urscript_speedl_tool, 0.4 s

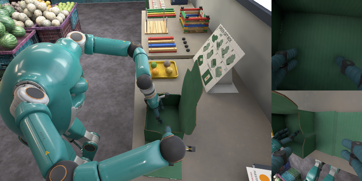R 95 654 467, 6 79 61, -7 62 -79, 93, tips 0 -55 145, 12 55 146, -12 54 146. L 102 768 745, 36 93 2, -6 5 -100, 72, tips 0 45 145, 12 -44 146, -12 -45 146. Base. Camera 790, -2 63 78, 100 4 0

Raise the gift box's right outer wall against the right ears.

speedl(in_tool([0.001, 0.165, 0.060, 0.17, 0.00, -0.01]), a=5) # right
rq_move(66) # right
set_thumb([0.000, 0.000, 0.000]) # right
set_index([0.000, 0.000, 0.000]) # right
set_middle([0.000, 0.000, 0.000]) # right
speedl(in_tool([0.000, 0.000, 0.000, 0.00, 0.00, 0.00]), a=5) # left
rq_move(106) # left
set_thumb([0.000, 0.000, 0.000]) # left
set_index([0.000, 0.000, 0.000]) # left
set_middle([0.000, 0.000, 0.000]) # left
set_base([0.000, 0.000, 0.000])
